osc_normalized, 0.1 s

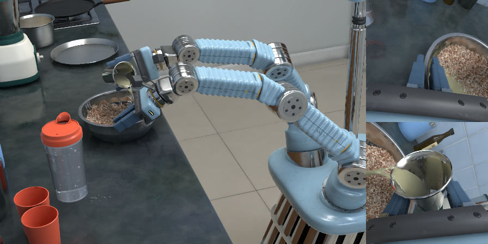R 744 -32 152, 98 -2 -21, 20 -28 94, 65. L 768 136 81, 80 -21 -56, -15 -98 16, 15. Camera 937 1619 876, -20 -86 -48, -96 26 -6

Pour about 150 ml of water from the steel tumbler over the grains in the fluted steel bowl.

[0.002, -0.004, -0.007, 0.094, 0.038, -0.001, -0.18, 0.000, 0.000, 0.000, 0.000, 0.000, 0.000, 1.00]
